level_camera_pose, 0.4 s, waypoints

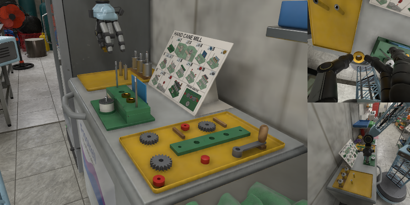R -216 205 1135, -1 100 0, 61 0 -79, 30, tips 0 -28 175, 30 94 176, 0 25 178, -30 95 176. Base. Camera 1286, 0 39 92, 100 0 0
R446551534499600500561500421030t500500500i500500500m500500500r500500500 B500500500

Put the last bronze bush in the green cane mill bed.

R456545514500600499515499401015t500515495i500501500m500477491
